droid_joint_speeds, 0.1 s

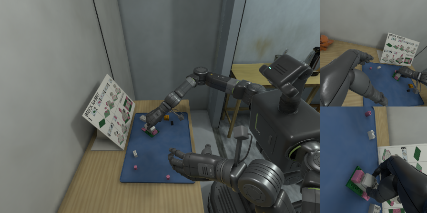R joints 102 51 -91 101 56 -58 11, 630 -237 55, 30 -36 -88, 77 64 0, 14, tips 15 27 124, 15 67 125, 7 45 63, -10 42 56, -22 42 51. L joints 87 54 -28 109 93 -77 75, 501 166 336, 0 -84 -54, -100 -3 4, 96, tips 15 12 123, 21 -106 124, 4 -106 125, -13 -107 122, -28 -104 102. Torso joints 164. Camera 597 504 789, -3 -78 -62, -99 8 -6

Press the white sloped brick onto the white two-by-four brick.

[0.01, 0.01, -0.06, 0.01, -0.02, 0.04, 0.04, 1.00, 0.000, 0.000, 0.000, 0.000, 0.000, 0.000, 0.000, 0.000, 0.000, 0.000, 0.000, 0.000, 0.000, 0.000, 0.000, 0.00, 0.00, 0.00, 0.00, 0.00, 0.00, 0.00, 0.00, 0.000, 0.000, 0.000, 0.000, 0.000, 0.000, 0.000, 0.000, 0.000, 0.000, 0.000, 0.000, 0.000, 0.000, 0.000, 0.000]
